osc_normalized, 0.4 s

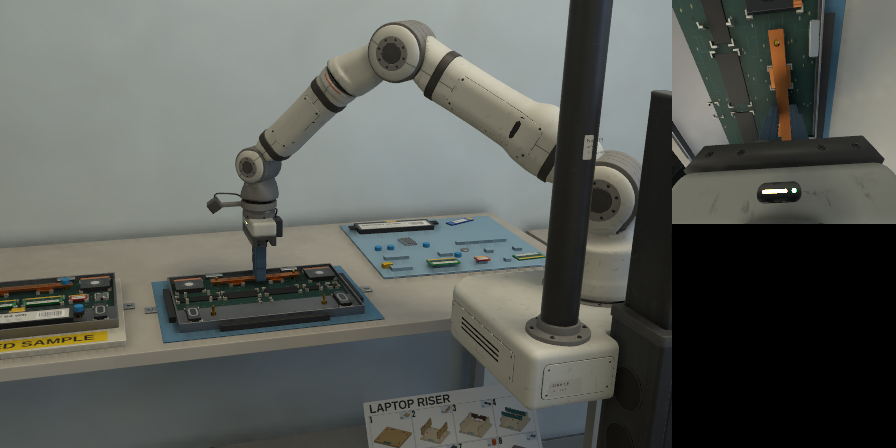R 510 461 851, -1 1 -100, 100 -1 -1, 15. Base. Camera -994 756 1430, 91 -28 -30, -28 -96 1

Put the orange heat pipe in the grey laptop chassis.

[-0.005, 0.003, 0.000, 0.000, 0.000, 0.000, 0.46, 0.000, 0.000, 0.000]
